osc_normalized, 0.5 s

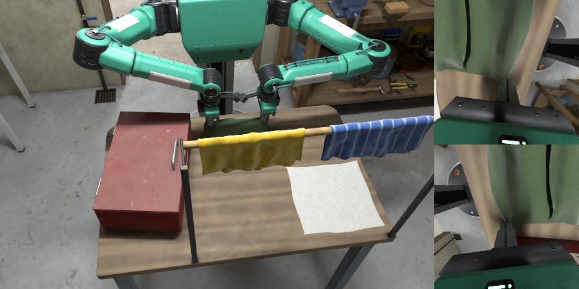R 426 -89 74, -12 0 -99, 99 0 -12, 2. L 431 108 75, -12 0 -99, -99 0 12, 2. Base. Camera 1380 -193 1091, -63 9 -77, 14 99 0

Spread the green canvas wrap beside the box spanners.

[0.214, 0.003, 0.209, 0.002, 0.200, 0.001, 1.00, 0.210, 0.003, 0.212, -0.006, 0.209, 0.000, 1.00, 0.000, 0.000, 0.000]
